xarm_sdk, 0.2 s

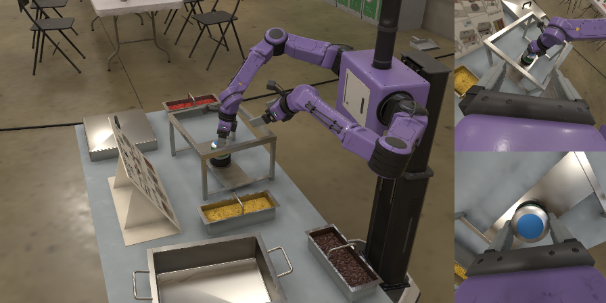R 581 -198 107, 21 -6 -98, -26 -97 0, 70. L 469 22 342, 47 -69 -55, -72 -66 21, 94. Base. Camera 833 1437 1092, -14 -84 -52, -98 18 -2
right.set_servo_cartesian([581.3, -198.0, 106.8, 179.9, -12.5, -14.8])
right.set_gripper_position(637)
left.set_servo_cartesian([469.5, 22.0, 341.7, 159.0, -53.8, -30.3])
left.set_gripper_position(850)
base.move(0.0, 0.0, 0.0)

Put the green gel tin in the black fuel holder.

right.set_servo_cartesian([581.4, -198.0, 99.6, 180.0, -12.6, -14.8])
right.set_gripper_position(513)
left.set_servo_cartesian([469.1, 22.0, 341.9, 159.2, -53.8, -30.4])
